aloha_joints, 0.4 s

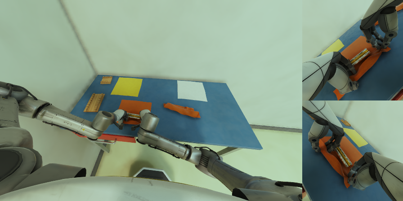R joints 23 8 -66 111 -7 -89 54, 461 93 159, 2 0 -100, 94 34 2, 0, tips 18 44 133, 25 60 135, 6 60 134, -11 56 132. L joints 56 68 -114 131 -7 -59 110, 452 236 149, 0 0 -100, -99 17 0, 22, tips 15 -32 134, 25 -70 135, 6 -71 135, -11 -70 131. Torso joints 850. Base. Head 6 50. Camera 131 10 796, 64 7 -77, 11 -99 0
[0.986, 1.195, -1.988, 2.279, -0.129, -1.022, 1.928, 0.22, 0.015, -0.032, 0.134, 0.025, -0.070, 0.135, 0.006, -0.071, 0.135, -0.011, -0.070, 0.131, 0.404, 0.140, -1.147, 1.938, -0.127, -1.551, 0.950, 0.00, 0.018, 0.044, 0.133, 0.025, 0.060, 0.135, 0.006, 0.060, 0.134, -0.011, 0.056, 0.132, 0.850, 0.000, 0.000, 0.000, 0.106, 0.874]

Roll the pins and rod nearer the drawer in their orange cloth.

[0.977, 1.201, -1.989, 2.288, -0.139, -1.027, 1.928, 0.14, 0.016, -0.036, 0.134, 0.025, -0.067, 0.135, 0.006, -0.069, 0.135, -0.011, -0.066, 0.131, 0.404, 0.140, -1.147, 1.938, -0.127, -1.551, 0.950, 0.00, 0.019, 0.055, 0.129, 0.024, 0.053, 0.133, 0.006, 0.058, 0.134, -0.011, 0.056, 0.132, 0.850, 0.000, 0.000, 0.000, 0.107, 0.874]
